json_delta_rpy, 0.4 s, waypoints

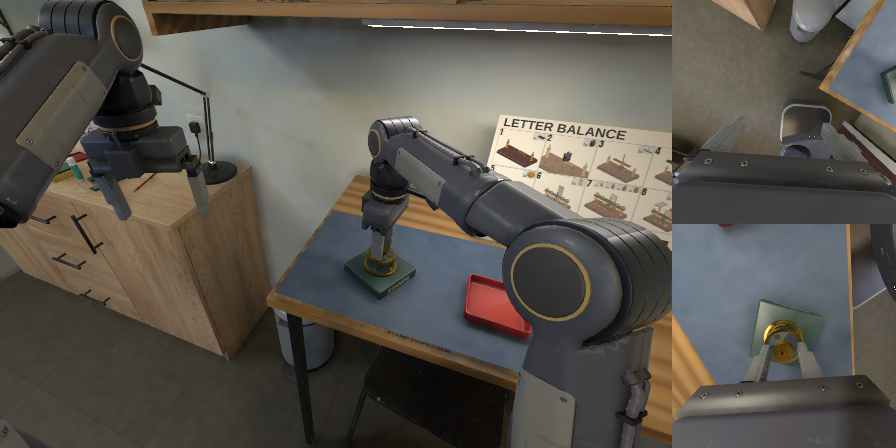R 529 -107 89, 0 0 -100, -84 54 0, 38. L 453 248 236, 0 0 -100, 0 -100 0, 110. Base. Camera 60 -2 497, 80 -2 -60, -3 -100 0

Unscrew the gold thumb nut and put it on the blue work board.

{"right": {"position": {"x": 0.0, "y": 0.1, "z": -0.2}, "rotation": {"roll": 0.0, "pitch": 0.0, "yaw": 0.1}, "grip": 0.17}, "left": {"position": {"x": 0.0, "y": -0.1, "z": 0.1}, "rotation": {"roll": 0.0, "pitch": -0.1, "yaw": 0.0}}, "base": {"forward": 0.1, "left": 0.0, "turn_left": 0.0}}
